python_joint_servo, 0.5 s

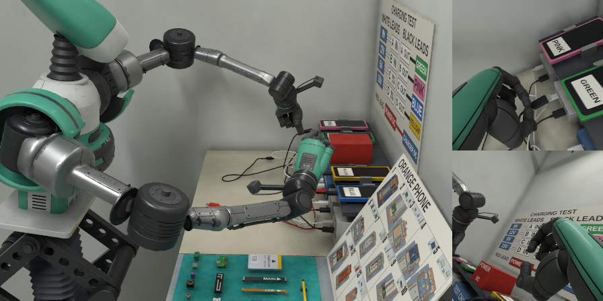R joints 78 25 -88 69 -142 -40 -139, 614 95 211, 31 90 -30, 13 27 95, 7, tips 17 31 106, 18 63 107, 6 43 74, -10 40 66, -21 39 60. L joints 118 54 -123 85 -117 84 -46, 598 442 131, 29 2 -96, 7 -100 0, 0, tips 18 -38 107, 20 -52 109, 7 -45 62, -10 -44 55, -22 -42 51. Torso joints 228. Base. Camera 503 -1185 714, -8 93 -36, 100 8 -2
right.servo_j([1.356, 0.444, -1.535, 1.209, -2.486, -0.702, -2.425])
right.gripper.move(0.007)
right.move_thumb(0.017, 0.031, 0.106)
right.move_index(0.018, 0.063, 0.107)
right.move_middle(0.006, 0.043, 0.074)
right.move_ring(-0.010, 0.040, 0.066)
right.move_little(-0.021, 0.039, 0.060)
left.servo_j([2.063, 0.946, -2.155, 1.486, -2.036, 1.459, -0.811])
left.gripper.move(0.000)
left.move_thumb(0.018, -0.038, 0.107)
left.move_index(0.020, -0.052, 0.109)
left.move_middle(0.007, -0.045, 0.062)
left.move_ring(-0.010, -0.044, 0.055)
left.move_little(-0.022, -0.042, 0.051)
torso.move(0.228)
base.move(0.000, 0.000, 0.000)

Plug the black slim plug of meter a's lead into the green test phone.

right.servo_j([1.356, 0.445, -1.535, 1.210, -2.486, -0.702, -2.426])
right.move_index(0.017, 0.062, 0.108)
right.move_middle(0.006, 0.043, 0.075)
left.servo_j([1.957, 0.735, -2.125, 1.134, -1.855, 1.535, -1.080])
left.move_thumb(0.019, -0.049, 0.101)
left.move_index(0.021, -0.041, 0.102)
left.move_ring(-0.011, -0.044, 0.055)
left.move_little(-0.021, -0.042, 0.051)
